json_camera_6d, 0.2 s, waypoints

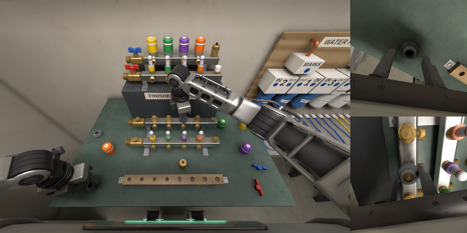R 37 1 541, 12 62 78, 19 75 -63, 37. L -324 249 426, 0 64 77, 94 -26 22, 52. Base. Head 0 50. Camera 1332, 0 -64 -77
{"right": {"position": [0.037, 0.001, 0.541], "rotation": [0.973, -0.228, 0.029, 0.195, 0.752, -0.630], "gripper": 0.037}, "left": {"position": [-0.324, 0.249, 0.426], "rotation": [-0.344, -0.721, 0.602, 0.939, -0.261, 0.224], "gripper": 0.052}, "base": [0.000, 0.000, 0.000], "head": [0.000, 0.874]}

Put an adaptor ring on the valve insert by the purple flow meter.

{"right": {"position": [0.038, 0.002, 0.544], "rotation": [0.974, -0.224, 0.025, 0.189, 0.753, -0.631], "gripper": 0.047}, "left": {"position": [-0.324, 0.249, 0.427], "rotation": [-0.344, -0.721, 0.602, 0.939, -0.261, 0.224], "gripper": 0.052}, "base": [0.000, 0.000, 0.000], "head": [-0.001, 0.871]}
